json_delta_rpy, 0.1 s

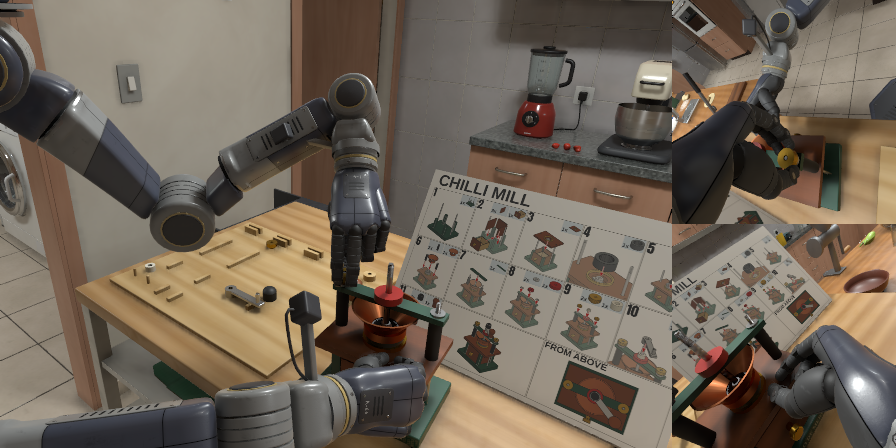R 512 -36 987, 44 80 -41, 88 -48 1, 0, tips 19 35 124, 17 55 124, 6 44 73, -10 40 64, -21 40 58. L 483 73 1064, 1 0 -100, 30 96 0, 18, tips 15 -30 124, 23 -62 124, 6 -63 124, -11 -43 56, -22 -42 51. Base. Camera 269 -473 1392, 31 86 -40, 94 -33 3

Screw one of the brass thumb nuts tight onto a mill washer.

{"right": {"grip": 0.03}, "left": {"position": {"x": 0.2, "y": 1.0, "z": -0.4}, "rotation": {"roll": 0.0, "pitch": 0.1, "yaw": -7.3}, "grip": 0.03}}
